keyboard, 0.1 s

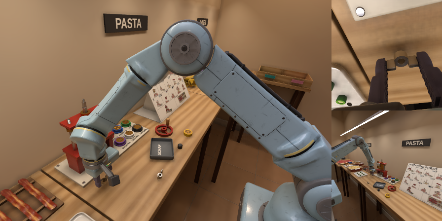R -179 488 382, 1 100 0, 48 0 88, 37. Base. Camera 528, 3 48 87, 100 -7 0

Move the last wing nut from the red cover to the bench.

> f6 x37
